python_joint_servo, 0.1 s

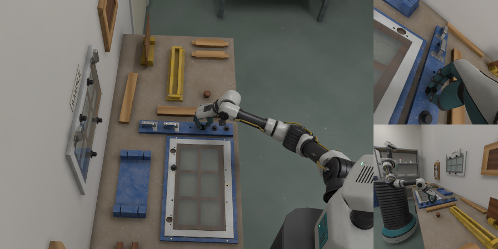R joints 20 50 70 54 -58 -13, 495 -589 36, 0 0 -100, 100 -7 0, 8, tips 15 34 124, 24 56 125, 7 57 126, -10 40 61, -21 40 56. Torso joints 328. Base. Camera 467 537 1657, 5 -57 -82, -99 -13 3
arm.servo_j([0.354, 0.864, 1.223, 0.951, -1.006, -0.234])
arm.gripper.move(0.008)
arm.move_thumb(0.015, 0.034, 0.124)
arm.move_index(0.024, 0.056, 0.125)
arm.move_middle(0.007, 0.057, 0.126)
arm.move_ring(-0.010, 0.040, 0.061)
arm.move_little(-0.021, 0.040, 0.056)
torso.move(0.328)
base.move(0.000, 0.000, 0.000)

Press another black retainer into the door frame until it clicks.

arm.servo_j([0.340, 0.884, 1.271, 0.951, -1.026, -0.193])
arm.gripper.move(0.000)
arm.move_thumb(0.016, 0.048, 0.120)
arm.move_index(0.022, 0.049, 0.123)
arm.move_middle(0.006, 0.050, 0.122)
arm.move_ring(-0.010, 0.040, 0.058)
arm.move_little(-0.021, 0.040, 0.054)
